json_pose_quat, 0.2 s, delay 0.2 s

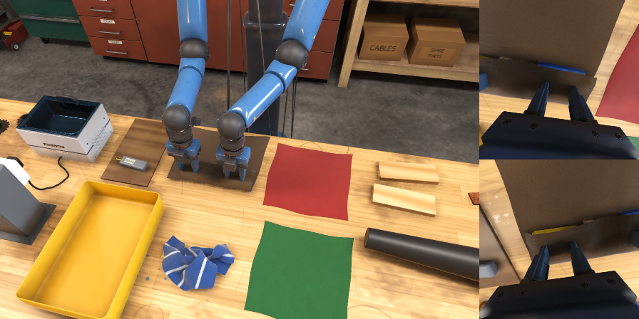R 539 -179 914, 0 -1 -100, 9 100 -1, 40. L 552 -21 914, 0 0 -100, 9 100 0, 40. Camera 1181 131 1799, -61 -13 -78, -16 99 -4
{"right": {"position": [0.539, -0.179, 0.914], "rotation": [0.001, -0.044, -0.999, 0.003], "gripper": 0.040}, "left": {"position": [0.552, -0.021, 0.914], "rotation": [0.001, -0.047, -0.999, 0.000], "gripper": 0.040}}

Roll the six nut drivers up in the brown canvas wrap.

{"right": {"position": [0.553, -0.181, 0.913], "rotation": [0.001, -0.044, -0.999, 0.004]}, "left": {"position": [0.564, -0.021, 0.913]}}
